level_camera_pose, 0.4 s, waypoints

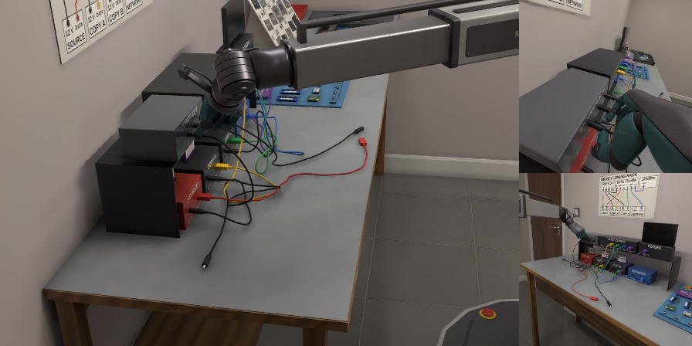R -147 578 1312, -48 87 8, 21 3 98, 4, tips 18 30 104, 18 65 105, 7 34 83, -8 31 76, -18 32 68. Base. Camera 777, -2 46 89, 100 4 0
R463644578452587508521503598004t500500500i500500500m500500500r500500500l500500500 B500500500

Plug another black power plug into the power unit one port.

R479638574451587507522504597004m500501503r500501502l500501502
